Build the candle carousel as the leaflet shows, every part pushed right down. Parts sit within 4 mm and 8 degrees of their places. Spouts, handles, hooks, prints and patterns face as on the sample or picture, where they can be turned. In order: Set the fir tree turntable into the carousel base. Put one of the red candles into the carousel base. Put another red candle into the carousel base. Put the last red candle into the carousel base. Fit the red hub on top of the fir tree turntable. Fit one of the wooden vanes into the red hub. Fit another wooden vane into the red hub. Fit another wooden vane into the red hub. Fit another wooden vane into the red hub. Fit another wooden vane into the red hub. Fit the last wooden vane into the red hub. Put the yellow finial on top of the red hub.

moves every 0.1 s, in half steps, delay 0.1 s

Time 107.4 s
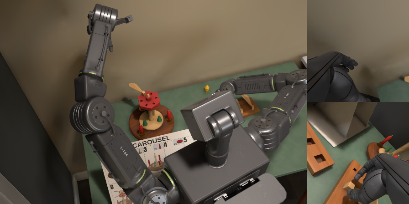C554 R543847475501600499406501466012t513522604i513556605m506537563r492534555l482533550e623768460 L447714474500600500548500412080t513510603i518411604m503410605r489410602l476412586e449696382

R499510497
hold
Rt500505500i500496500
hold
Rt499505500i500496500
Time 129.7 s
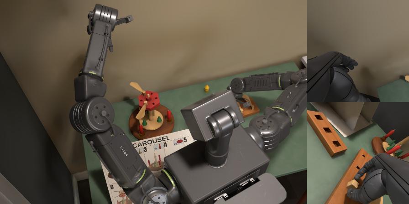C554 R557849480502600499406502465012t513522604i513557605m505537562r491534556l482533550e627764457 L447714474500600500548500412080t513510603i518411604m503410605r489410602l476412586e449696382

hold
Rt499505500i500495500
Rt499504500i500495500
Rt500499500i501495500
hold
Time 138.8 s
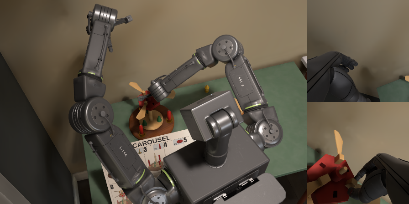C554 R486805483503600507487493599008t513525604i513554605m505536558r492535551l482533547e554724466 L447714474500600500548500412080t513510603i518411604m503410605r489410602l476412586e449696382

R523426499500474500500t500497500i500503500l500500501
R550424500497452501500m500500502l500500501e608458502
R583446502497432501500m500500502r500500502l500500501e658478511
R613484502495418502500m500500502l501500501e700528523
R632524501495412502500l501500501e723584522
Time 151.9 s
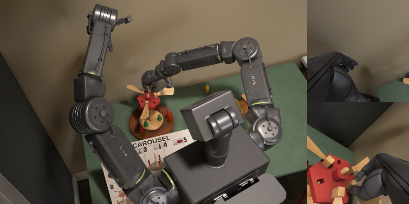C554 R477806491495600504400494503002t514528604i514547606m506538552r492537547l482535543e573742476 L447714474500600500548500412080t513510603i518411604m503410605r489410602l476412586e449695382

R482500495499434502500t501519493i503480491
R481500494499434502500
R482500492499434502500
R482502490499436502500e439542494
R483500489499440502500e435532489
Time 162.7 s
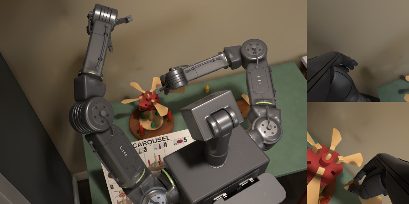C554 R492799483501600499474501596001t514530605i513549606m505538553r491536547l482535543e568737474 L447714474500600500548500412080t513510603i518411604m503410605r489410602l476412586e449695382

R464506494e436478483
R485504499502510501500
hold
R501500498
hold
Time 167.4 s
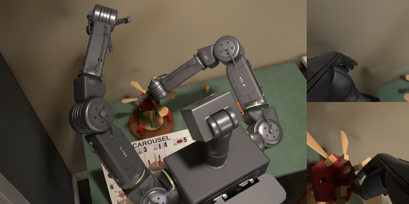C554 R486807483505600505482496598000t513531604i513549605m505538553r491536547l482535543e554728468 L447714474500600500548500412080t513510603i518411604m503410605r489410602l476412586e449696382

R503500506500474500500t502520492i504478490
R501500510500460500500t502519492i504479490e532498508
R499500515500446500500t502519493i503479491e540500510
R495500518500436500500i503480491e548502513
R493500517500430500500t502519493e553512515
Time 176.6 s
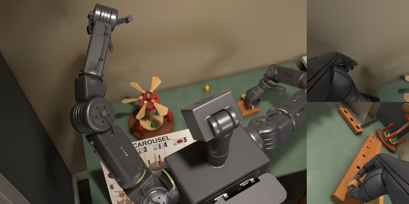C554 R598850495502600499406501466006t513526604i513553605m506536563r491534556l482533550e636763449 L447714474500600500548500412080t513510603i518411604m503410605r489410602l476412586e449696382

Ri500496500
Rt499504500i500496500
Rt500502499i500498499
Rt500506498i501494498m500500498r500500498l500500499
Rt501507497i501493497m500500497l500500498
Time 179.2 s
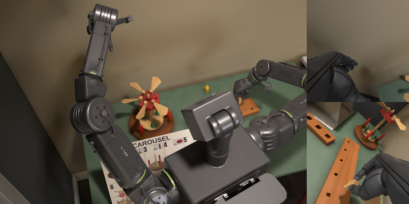C554 R574828493503600499400503501001t513530604i514549605m506537553r492536547l482535543e640758443 L447714474500600500548500412080t513510603i518411604m503410605r489410602l476412586e449696382

R333430479503578504500e461496550 Le501500503
R332430478503580504500
R332430478504582505500
R332430478504582505500
R332430481504582505500
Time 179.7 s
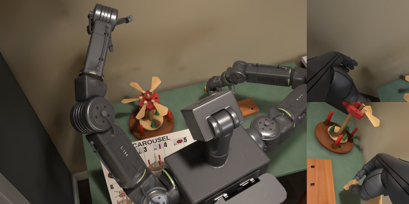C554 R542816489503600498413504550001t513530604i514549605m506537553r492536547l482535543e629757457 L447714474500600500548500412080t513510603i518411604m503410605r489410602l476412586e449696382

R332430481504582505500e332484611
R332432481504580505500e305464598
R332434478503578504500e284430578
R333438477504574502500e268402549
R343450478504568500500e278392518
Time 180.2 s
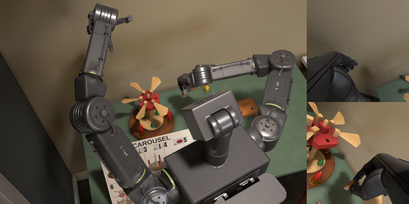C554 R509803486500600498451502587001t513530604i514549605m506537553r492536547l482535543e592748475 L447714474500600500548500412080t513510603i518411604m503410605r489410602l476412586e449696382

R360462480504560500500e296398489
R397484484504546500500e342428477
R433500489504532502500e393458478
R465508492502518501500e440482485
R486506497
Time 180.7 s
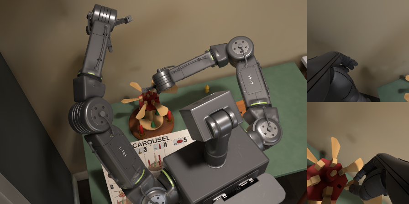C554 R486799483500600500484500599001t513530604i514549605m506537553r492536547l482535543e562735473 L446714474500600500548500412080t513510603i518411604m503410605r489410602l476412586e449695382

hold
Rt503517493
hold
hold
hold
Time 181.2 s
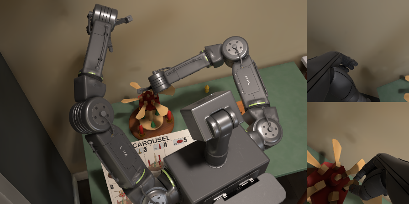C554 R485799483500600500486500599000t514530604i514549605m506537553r492536547l482535543e561734472 L447714474500600500548500412080t513510603i518411604m503410605r489410602l476412586e449696382

hold
R504500497
hold
R504500497
hold
R503500499
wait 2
R501502498504500497500
R499504497507502492500e478484490
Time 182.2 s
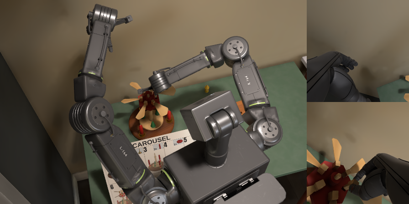C554 R486800483500600500486500599000t514530604i514549605m506537553r492536547l482535543e561734472 L447714474500600500548500412080t513510603i518411604m503410605r489410602l476412586e449696382

R499506497510502490500
R499506497510502490500e466474483
R500506496
R501504498505500496500e480478487
R501504498e485482490
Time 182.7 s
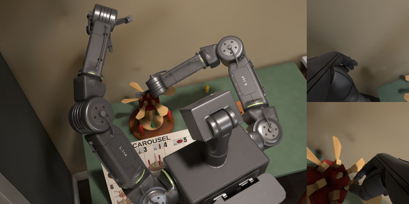C554 R486801483506600505487495599000t514530604i514549605m506537553r492536547l482535543e556731470 L447714474500600500548500412080t513510603i518411604m503410605r489410602l476412586e449695382

R503504499e488482489
R501506498e487486491
R501508498e489488492
R501510498e487488491
R501510498e489490492
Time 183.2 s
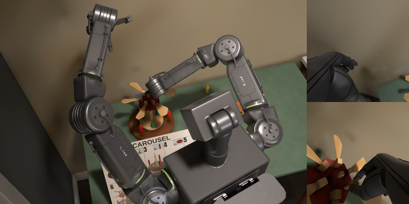C554 R486803483506600506486495599000t514530604i514549605m506537553r492536547l482535543e554727468 L447714474500600500548500412080t513510603i518411604m503410605r489410602l476412586e449696382

Re490490492
hold
R503502499
hold
hold
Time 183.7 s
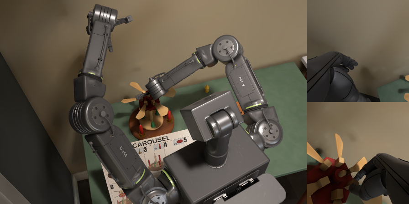C554 R486804483506600506486495599000t514531604i514549605m506537553r492536547l482535543e553726467 L447714474500600500548500412080t513510603i518411604m503410605r489410602l476412586e449696382

hold
R504504497502500501500t504524489i505475487
R505508496506500501500t505530484i506469482
R505514496t505531483
R504518497
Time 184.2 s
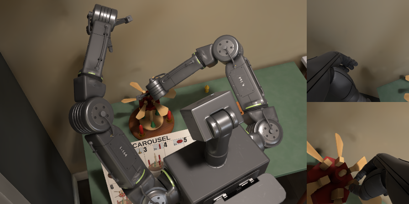C554 R486804483506600508486493599000t514531604i513549605m506537553r492536547l482535543e553726467 L447714474500600500548500412080t513510603i518411604m503410605r489410602l476412586e449696382

R503522499t504531483
R503522499
hold
hold
hold
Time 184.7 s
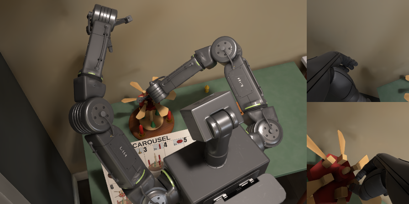C554 R486807483506599509486492599000t514531604i513549605m506537553r492536547l482535543e552727467 L447714474500600500548500412080t513510603i518411604m503410605r489410602l476412586e449696382

R503508499
hold
Ri507469481
Rt503528485i506471483
R503504499t502524488i505474486
R503500499t502522490i505476488
R502500501500496500500t501520492i504478490
R501500503500488500500t501519492i504479490
R502500505500476500500t501518493i504480491
R501500510500462500500i503481492
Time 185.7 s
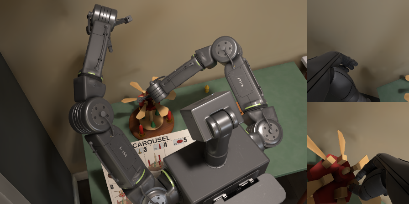C554 R486807483506599509483492598000t514531604i513549605m506537553r492536547l482535543e553727468 L447714474500600500548500412080t513510603i518411604m503410605r489410602l476412586e449696382

R500500512500454500500t501517493
R498500512500452500500t501517494i502482492e538498509
R498502508500458500500t501516494i499481491
R497502505500468500500t500512496i495486494
Rt500504499i497495498
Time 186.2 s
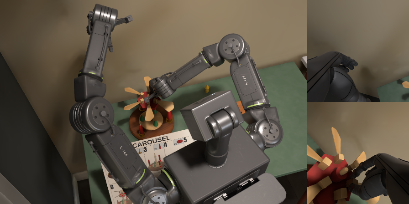C554 R485807486503599510457492590000t514531604i517549605m506537553r492536547l482535543e560727470 L447714474500600500548500412080t513510603i518411604m503410605r489410602l476412586e449696382

R502500501t502500500i504500501
Rt502499499i504501500
Rt501498500i502502500
Rt500498500
Rt500497500i500503500m500500502r500500501l500500501
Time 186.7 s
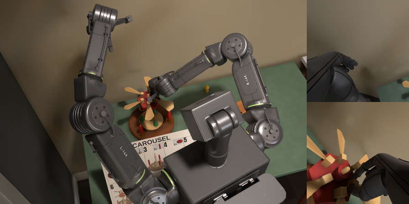C554 R485807486503599510452493587004t514528604i519552606m506537553r492536547l482535543e561727470 L447714474500600500548500412080t513510603i518411604m503410605r489410602l476412586e449696382

Ri499502500m500499503
Rt499498500i497501500m500500505r500497503l500499503
Ri496500500m500499506r500499503l501498503
R501498498m499500505l501499504
Ri498500500m499500504r500500502
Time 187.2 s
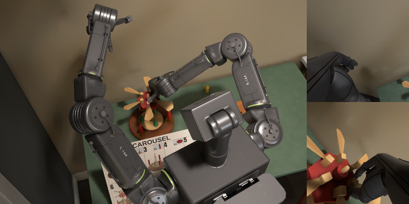C554 R485807486503599510452493587007t514525604i516554606m506536559r492534551l482533546e561727470 L447714474500600500548500412080t513510603i518411604m503410605r489410602l476412586e449696382

Rt499499500i497500499l500500503
Rr500500502
Ri499500500r500500502
R501496498l500500501
R501486498r500500502
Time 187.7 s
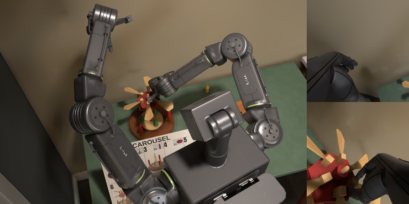C554 R485807486503599510452493587008t513524604i513554605m505537562r492534554l482533549e561727470 L447714474500600500548500412080t513510603i518411604m503410605r489410602l476412586e449696382

R501474498
R503454499
R508436502500498500500t500497501i499503500r500499501
R528422515497496501500t500492501i499509500m500500501e550460491
R554422534497494501500t500492500e581464494
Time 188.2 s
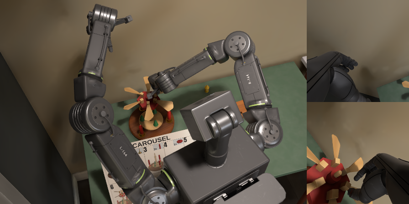C554 R486798487502599510451493587013t513522605i513557606m505537562r492534556l482533550e565723469 L447714474500600500548500412080t513510603i518411604m503410605r489410602l476412586e449696382

R586450556495492502500e614500508
R611490572495490502500e636540518
R626530583495490502500e643576522
R628554586495492502500e636586513
R627568585496492500500e623592504
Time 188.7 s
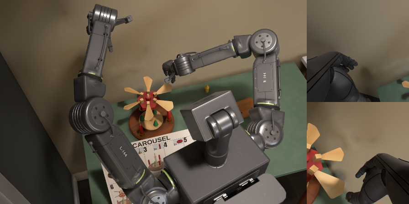C554 R506796500501600506446495584021t513516604i512563606m505537563r492533556l482533550e590729471 L447714474500600500548500412080t513510603i518411604m503410605r489410602l476412586e449695382

R626576583496492500500e609584493
R623580579496492500500e599584486
R621584578497492501500e586574481
R618590576497492501500e567566482
R611598572497492501500e549566486
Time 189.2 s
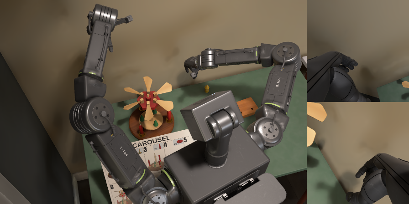C554 R529812516500600503441498581021t513516604i512563606m505537563r492533556l482533550e610744469 L447714474500600500548500412080t513510603i518411604m503410605r489410602l476412586e449696382

R600610566496494498500e530564491
R587622557496494498500e510558499
R567624544498494499500
R546616528
R526592514500496500500
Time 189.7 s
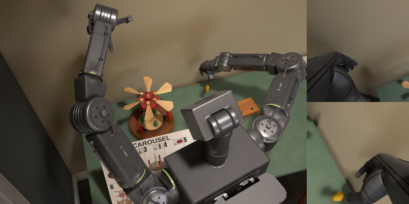C554 R546835528500600500438500578021t513516604i512563606m505537563r492533556l482533550e612756468 L447714474500600500548500412080t513510603i518411604m503410605r489410602l476412586e449696382

R511566504
R504536500
hold
R499504497
hold
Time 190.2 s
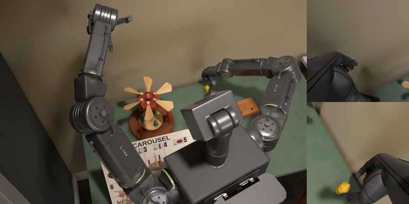C554 R548843529500600500437500577021t513516604i512563606m505537563r492533556l482533550e610759469 L447714474500600500548500412080t513510603i518411604m503410605r489410602l476412586e449696382

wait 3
R497496496
hold
R497496496
hold
hold
R497510496
R497524496
R496540498
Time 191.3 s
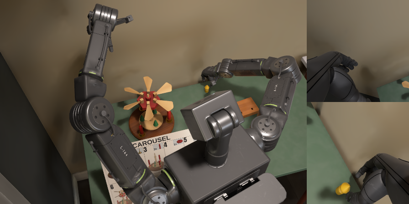C554 R547844528500600500437500577021t513516604i512563606m505537563r492533556l482533550e610760469 L447714474500600500548500412080t513510603i518411604m503410605r489410602l476412586e449696382

R496548498
R499548497
R497542496t500503500i500496499
R500526496t500505500i500494499
Ri500494500
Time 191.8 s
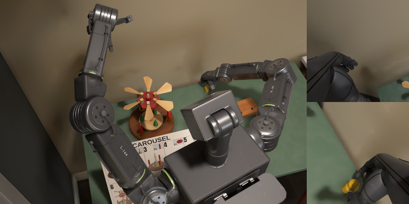C554 R547853529500600500437500577019t513517604i513561605m505537563r492533556l482533550e606765470 L447714474500600500548500412080t513510603i518411604m503410605r489410602l476412586e449696382

Rt500504500
R499500497t500504500i500496500
Ri500495500
Rt500504500i500495500
Rt500504500i500495500
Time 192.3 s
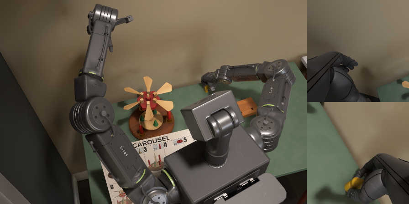C554 R547854529500600500437500577009t513523604i513554605m505537563r492533556l482533550e606765470 L447714474500600500548500412080t513510603i518411604m503410605r489410602l476412586e449696382

Ri501495500
Rt500501500i500498500
Rt500505499i501494498m500500499r500500499
Rt500507498i501492497m500500497r500500498l501500498
R499496497t501509497i502491497r500500497
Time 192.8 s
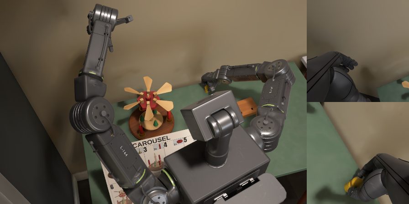C554 R547854529500600500437500577006t513525605i513550605m505537562r492533555l482533550e606765470 L447714474500600500548500412080t513510603i518411604m503410605r489410602l476412586e449696382

R499488497t501512497i501490497m500500497
R497474496i502489496m500500497r500500498l500500498e502480501
R498450495t502512497i502488496r500500498
R498424492t501512496m500500497r500500498l500500498
R493390483500502500500
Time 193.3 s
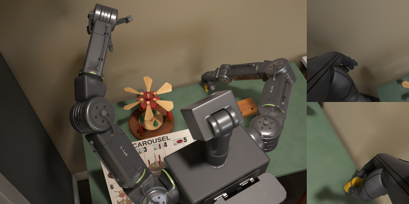C554 R547850529500600500437500577004t513527604i514550605m505537558r492533552l482533547e608761470 L447714474500600500548500412080t513510603i518411604m503410605r489410602l476412586e449696382

R486362472m500500498r500500498l500501498
R473348449m500500498r500500498
R462348424e544446474
R445368397t502511497m500500498r500501498l500501498e532452479
R431392376
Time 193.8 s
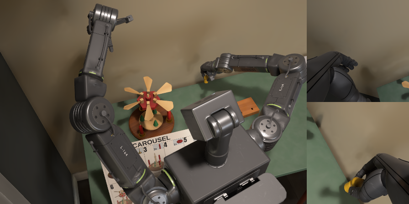C554 R542824521500600500438500578004t513527604i514550605m505537555r492533549l482534544e618751465 L447714474500600500548500412080t513510603i518411604m503410605r489410602l476412586e449696382

R416412365
R403422365
R386426376m500501499r499501499e432460533
R372428389e403456543
R359428407e375446545
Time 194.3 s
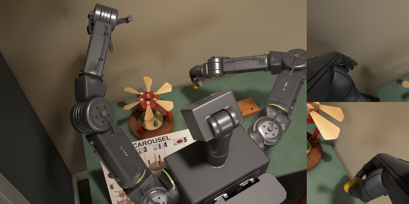C554 R525807497500600500438500578004t513527604i514550605m505538553r492535547l482535543e611745468 L447714474500600500548500412080t513510603i518411604m503410605r489410602l476412586e449696382

R348430424e357444540
R340432442e344448531
R336436458e339456519
R344448469e341468507
R356464476e358480497
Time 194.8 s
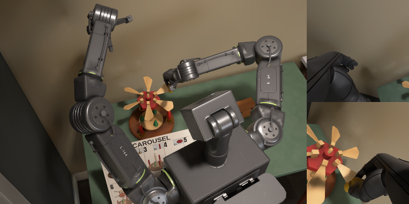C554 R495794484501600500437500578005t513527604i514550605m505538553r491535547l482535543e581735474 L447714474500600500548500412080t513510603i518411604m503410605r489410602l476412586e449696382

R393488483
R431508489501500503500
R466514495
Rt502510497i501490497r500501500
Rt502506498i500494498
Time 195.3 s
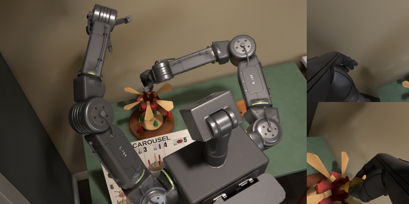C554 R477792482500600500438500578005t513527604i514550605m505538553r491535547l482535543e566735473 L447714474500600500548500412080t513510603i518411604m503410605r489410602l476412586e449696382

Rt501505499i500495499m500499501r500501501l500500501
Rm500499502r500500502
Rm500499503l500499502
Ri501494498
hold
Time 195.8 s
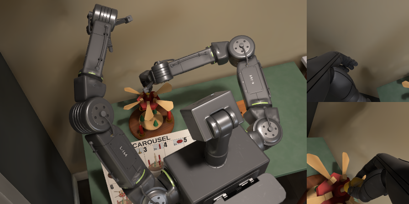C554 R477793482500600500437500578005t514526604i513550606m505537555r491535549l482534544e566735473 L447714474500600500548500412080t513510603i518411604m503410605r489410602l476412586e449696382

R503500499
hold
R504500497
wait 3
R503504499504500502500
R501510498508500502500
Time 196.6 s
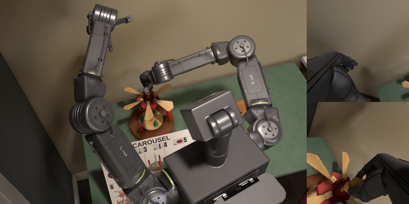C554 R477793482500600500437500578005t514526604i513550605m505537556r491535549l481534545e567735473 L447714474500600500548500412080t513510603i518411604m503410605r489410602l476412586e449696382

R501514498508500502500
R501512498
R501512498504500502500
R501510498
R501512498
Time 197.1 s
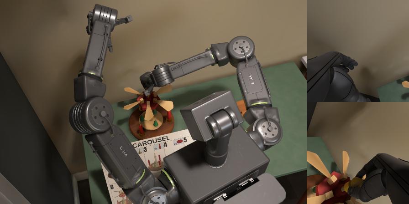C554 R477796482499600504437496578005t514526604i513550605m505537556r491535549l482534545e567736474 L447714474500600500548500412080t513510603i518411604m503410605r489410602l476412586e449696382

R501512498
hold
hold
Rt500507498r500500501
Rt500508498i501493498
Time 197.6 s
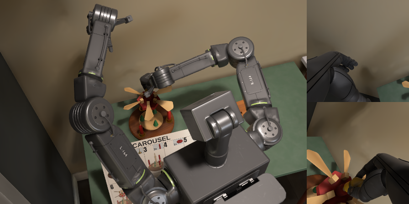C554 R477797482498600504437495578005t514526604i513550605m505537556r491535549l481534545e566737474 L447714474500600500548500412080t513510603i518411604m503410605r489410602l476412586e449696382

Rt499509497i501492497m500500499r500500499l501500499
Rt500510497i502490497m500501498l501501499
Rt501513496i502487495
R503508499t502521492i504479491
R503514499t503524490i505476489r500501499l500500499
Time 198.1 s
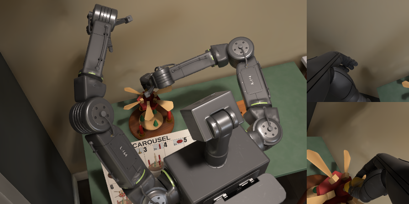C554 R477797482498600504437495578004t513527604i513549605m505538554r492535549l482535544e566737474 L447714474500600500548500412080t513510603i518411604m503410605r489410602l476412586e449696382

R503520499m500500499
R503526499r500501499
R501528498r500500499
R503530499
hold
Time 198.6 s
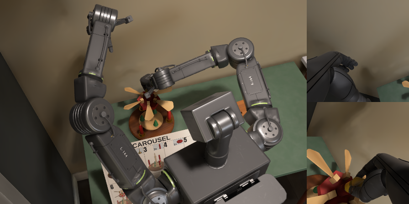C554 R477798482497600505437495578003t513528604i513549605m505538553r492536547l482535543e566738474 L447714473500600500548500412080t513510603i518411604m503410605r489410602l476412586e449696382

R502526501
Rt502520492i504478490
Rt502515495i503484493
Rt502509498i502489497m500500501r500500501l500500501
Rt501506499i501493498m500499503r500499502l500499502
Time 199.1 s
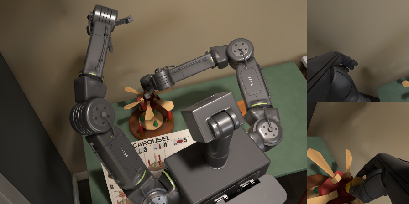C554 R477799482497600505438495578003t512527603i513549605m505538553r492536547l482535543e566739474 L447714473500600500548500412080t513510603i518411604m503410605r489410602l476412586e449696383

R504522500m500499504r500499503l500499503
R504524500r500499503
R504526500m500500503l501500502
R504530500r500499502
R504532502
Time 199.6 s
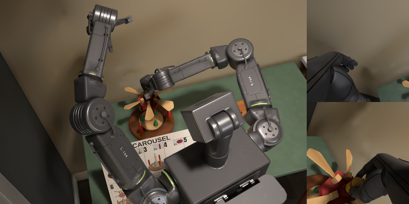C554 R477799482497600505438495578004t512526604i514549605m505537558r492535551l482534546e566739474 L447714473500600500548500412080t513510603i518411604m503410605r489410602l476412586e449696383

R504532502l500500501
hold
hold
R504526500
hold
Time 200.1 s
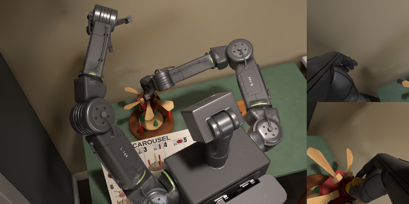C554 R477800482497600505438495578004t512526604i514549605m505537558r492534552l482534547e566740474 L447714473500600500548500412080t513510603i518411604m503410605r489410602l476412586e449696383

hold
R503512499t501505499i500495499e494498499
R504500500t500501500i500499500
R503498499t500499500i500501500
Rt500499500i500502500
